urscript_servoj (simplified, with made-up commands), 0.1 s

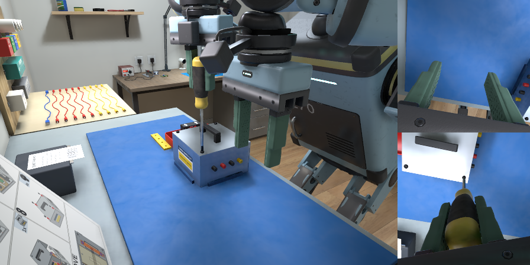R joints 143 0 -82 61 -72 108 -138, 523 27 252, -3 -1 -100, -40 91 0, 29. L joints 149 37 -101 87 -68 97 -131, 545 219 199, 0 0 -100, -1 -100 0, 55. Torso joints 350. Base. Camera 773 461 365, -44 -80 -40, -87 49 -1
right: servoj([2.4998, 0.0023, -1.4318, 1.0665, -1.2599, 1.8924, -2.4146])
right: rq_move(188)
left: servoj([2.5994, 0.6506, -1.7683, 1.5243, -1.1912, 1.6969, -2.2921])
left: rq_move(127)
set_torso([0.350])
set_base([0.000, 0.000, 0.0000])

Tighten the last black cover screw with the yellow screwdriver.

right: servoj([2.5051, 0.0122, -1.4661, 1.0804, -1.2315, 1.8566, -2.0985])
right: rq_move(255)
left: servoj([2.5949, 0.6503, -1.7704, 1.5224, -1.1930, 1.6939, -2.2945])
set_torso([0.352])
